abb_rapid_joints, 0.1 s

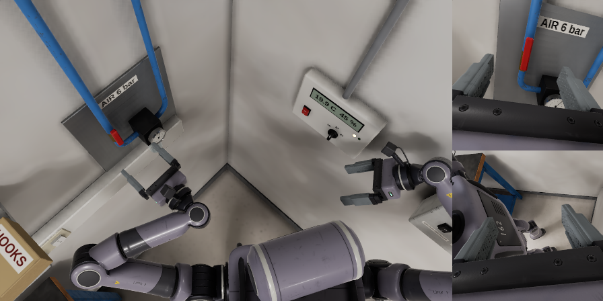R joints 15 144 18 110 14 72 -41, 281 -151 1363, 9 74 -67, 90 -34 -26, 94. L joints 166 64 -120 141 -136 115 85, 350 394 1391, 70 71 7, 71 -70 2, 94. Torso joints 424. Camera 10 187 2241, 39 -2 -92, -3 -100 1
T_ROB_R: MoveAbsJ [15.3,144.3,17.9,109.8,14.0,72.0,-40.8], vmax, fine, tool0;
T_ROB_R: g_MoveTo 94.0;
T_ROB_L: MoveAbsJ [166.2,64.0,-120.2,141.3,-136.4,115.0,85.4], vmax, fine, tool0;
T_ROB_L: g_MoveTo 93.9;
Set_torso [424.2];

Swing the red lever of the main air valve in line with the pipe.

Stop;
